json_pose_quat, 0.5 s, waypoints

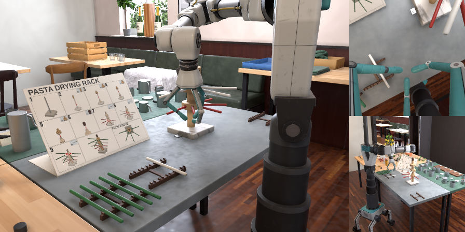R 302 -166 128, -2 -16 -99, -99 -13 4, 25, tips 0 -19 167, 16 10 168, -16 9 168. Base. Camera 81 817 470, 26 -92 -29, -96 -27 -1
{"arm": {"position": [0.302, -0.166, 0.128], "rotation": [0.065, 0.752, -0.654, 0.044], "gripper": 0.025, "thumb": [0.000, -0.019, 0.167], "index": [0.016, 0.010, 0.168], "middle": [-0.016, 0.009, 0.168]}, "base": [0.000, 0.000, 0.000]}

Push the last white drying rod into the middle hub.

{"arm": {"position": [0.355, -0.081, 0.033], "rotation": [0.061, 0.953, -0.298, -0.009]}, "base": [0.000, -0.001, 0.000]}
